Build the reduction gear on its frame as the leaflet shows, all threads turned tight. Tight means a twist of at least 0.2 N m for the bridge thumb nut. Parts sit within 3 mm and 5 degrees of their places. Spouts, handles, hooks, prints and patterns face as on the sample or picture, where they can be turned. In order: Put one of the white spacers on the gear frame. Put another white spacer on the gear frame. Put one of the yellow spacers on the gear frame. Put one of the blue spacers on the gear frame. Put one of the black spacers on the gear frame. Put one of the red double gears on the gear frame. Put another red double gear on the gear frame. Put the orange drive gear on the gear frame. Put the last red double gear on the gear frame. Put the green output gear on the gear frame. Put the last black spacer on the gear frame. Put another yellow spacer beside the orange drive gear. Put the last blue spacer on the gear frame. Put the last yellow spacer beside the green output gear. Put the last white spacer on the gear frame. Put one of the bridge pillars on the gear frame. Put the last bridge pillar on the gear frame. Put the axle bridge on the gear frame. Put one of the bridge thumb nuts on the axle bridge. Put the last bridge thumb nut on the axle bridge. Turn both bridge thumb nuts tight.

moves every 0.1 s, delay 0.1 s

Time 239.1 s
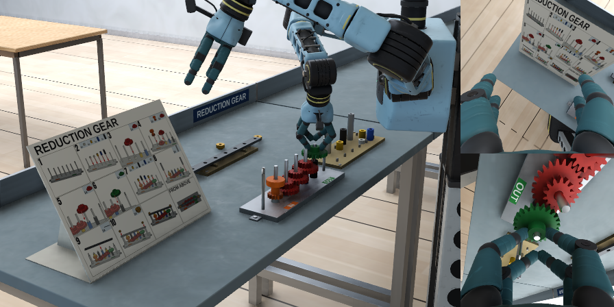C520 R556658710500594534400499501018t519482630i519517631m481507627r481495627e550581764 L486584597453588501502500600112t519566631i519434631m481434631r481566631e578569578

hold
R501501501
R501503501
R501505501
R501506501
R501506501
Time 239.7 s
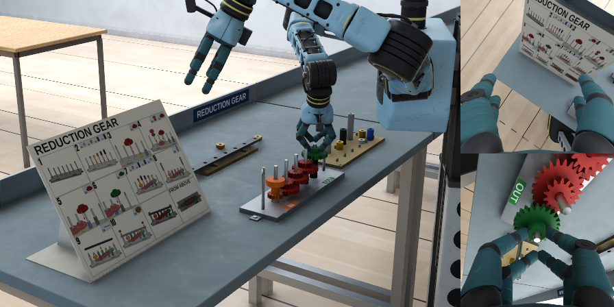C520 R556659710500594534400499501018t519482630i519517631m481507627r481495627e550582764 L486584597453588501502500600112t519566631i519434631m481434631r481566631e579569578

R501506501
R501506501
R501505501
hold
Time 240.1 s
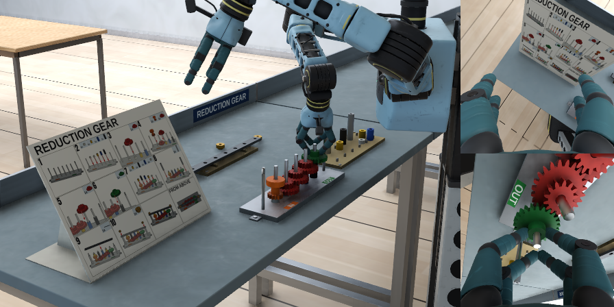C520 R556661710500594534400499501018t519482630i519517631m481507627r481495627e550583764 L486584597453588501502500600112t519566631i519434631m481434631r481566631e578569578

hold
R501500501t500512496i500481493m500491496r500508496
R501499501t500504499i500493498m500497499r500503499
Rt500499500i500501500m500501500r500499500
Rt500497500i500503500m500503500r500497500
Rt500495500i500505500m500505500r500495500
R501498501t500492500i500508500m500512502r500486502
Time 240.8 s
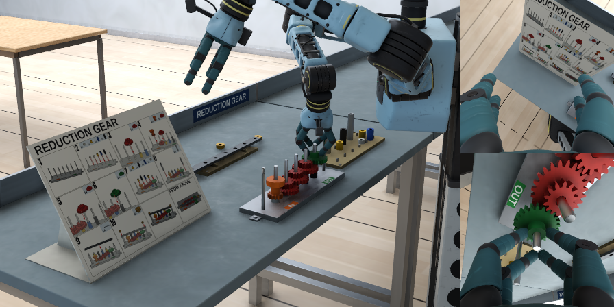C520 R556662710500594534400499501022t518480631i519519631m481509628r481494628e550583764 L486585597453588501502500600112t519566631i519434631m481434631r481566631e578569578

R501491501t500494500i500506500m500513503r500485503
R501481501t500498500m500512502r500486503
R501469501i500501500
R502463501m500505501r500495501
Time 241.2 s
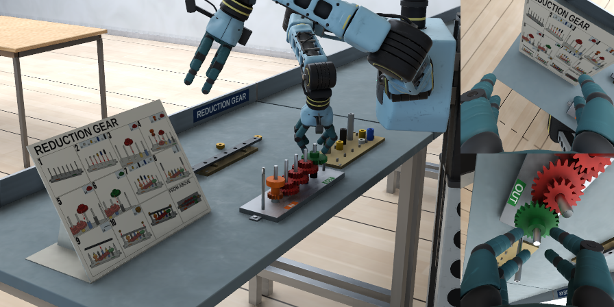C520 R556659711500594533400499501036t518474631i519525631m481521630r481480630e550582764 L486584597453588501502500600112t519566631i519434631m481434631r481566631e578569578

R502472501
hold
R501496501r500499500
hold
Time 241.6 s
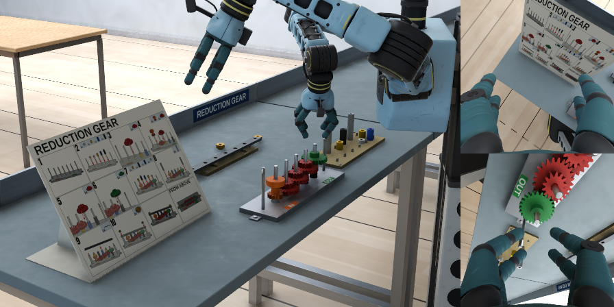C520 R556649711499594533400499501035t518474631i519526631m481525631r481475631e552578766 L486584597453588501502500600112t519566631i519434631m481434631r481566631e578569578

hold
hold
B499502498
B494509491
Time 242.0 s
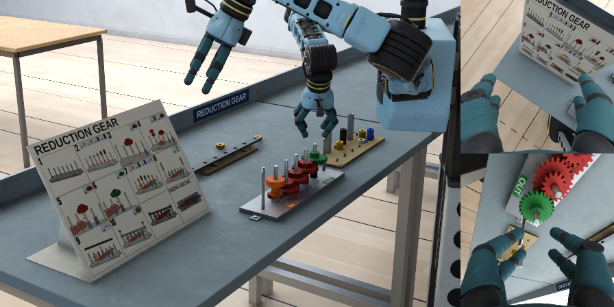C520 R556649711500594534400499501035t518474631i519526631m481525631r481475631e552578766 L486584597453588501502500600112t519566631i519434631m481434631r481566631e578569578

B488519481
B482530471
B477539463
B473546456
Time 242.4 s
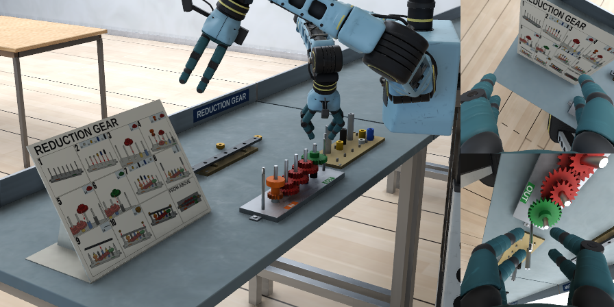C520 R561649706502594533400499507035t518475631i519526631m481525631r481475631e559577762 L484584597453588504509500600112t519566631i519434631m481434631r481566631e576569572

B470551451
B468555447
B467557445
B467557446
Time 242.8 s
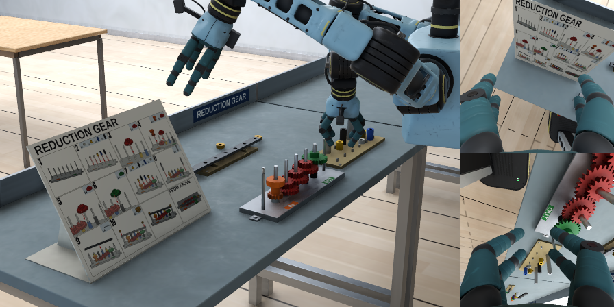C520 R573649690507594533402499522035t518475631i519526631m481525631r481475631e577578747 L480584594454588511524500597112t519566631i519434631m481434631r481566631e568569557

B468554448
B471550452
B474544458
B479536465
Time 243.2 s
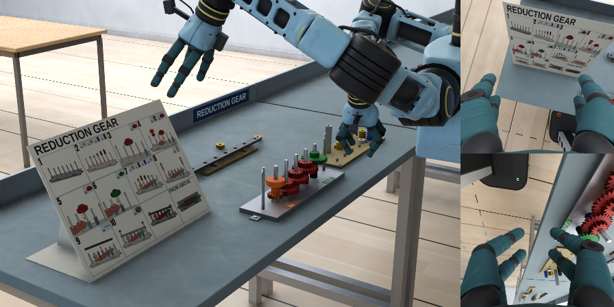C520 R581649672511594532407499536035t518475631i519526631m481525631r481475631e595578728 L475584591456588518538500593112t519566631i519434631m481434631r481566631e556568542

B484527474
B490517483
hold
hold
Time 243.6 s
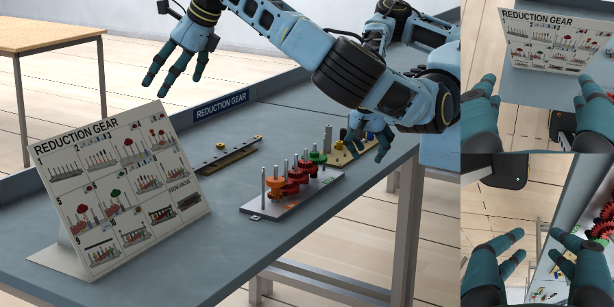C520 R584649664514594531410499543035t518475631i519526631m481525631r481475631e604578718 L473585591458588521544500590112t519566631i519434631m481434631r481566631e549568535

hold
R496499509499496500500t500502500i500497500m500497500r500503500 B500501499
R490499515499491501500t500506498i500489497m500489497r500510497
R483499527498486501500t500502500i500496499m500496499r500504499
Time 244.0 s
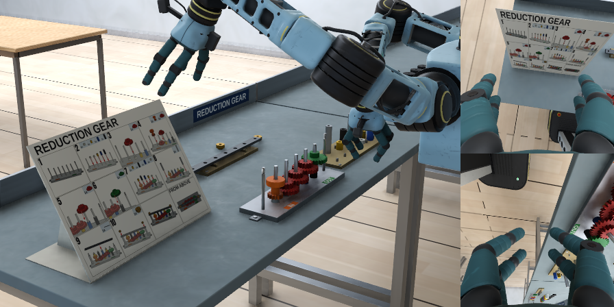C520 R583649667513594530409500540033t518476631i519524631m481524631r481476631e604578718 L473584593458588521544500590112t519566631i519434631m481434631r481566631e549568535

R479499538497482501500t500508499i500488497m500488497r500512497
R478499547496480501500t500499501i500503501m500504501r500497501
R478498550496478501500r500496502
R479498549497478501500e529502525
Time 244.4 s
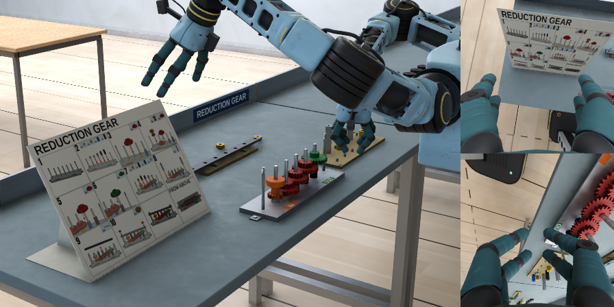C520 R575649680506596528402500520021t518480630i519518629m481518630r481483629e611579726 L473584592458588521544500590112t519566631i519434631m481434631r481566631e548569535

R480498548497478501500e529501522
R482498549497478501500i500502501
R484498551497478501500r500499500
R487499552497478500500
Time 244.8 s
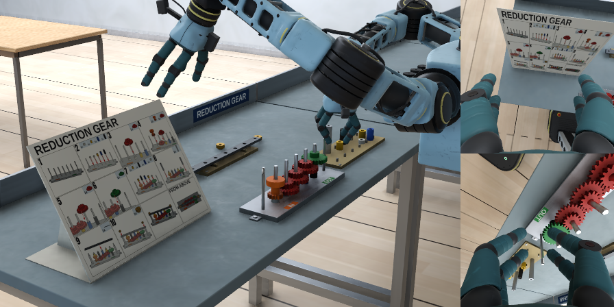C520 R567648697498597524400499492028t518478631i519522631m481522631r481478631e622580735 L473585591458588521544500590112t519566631i519434631m481434631r481566631e548569535

R489499552497478499500
R492498551497478499500
R494498551497478499500
R497498549497479499500
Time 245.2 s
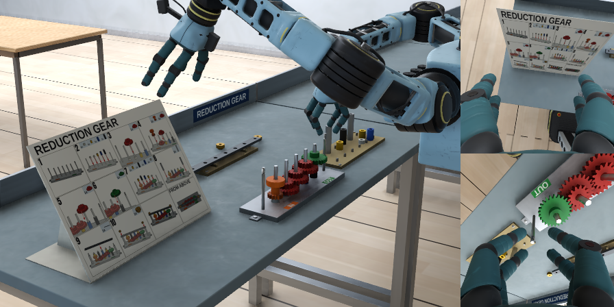C520 R563648716493598518406500466029t518478631i519523631m481523631r481477631e632583741 L473584592458588521544500590112t519566631i519434631m481434631r481566631e548569535

R500498546497480499500
R502499541498482499500e516503505
R504499537498483499500e514502504
R505499539498482498500e512502503
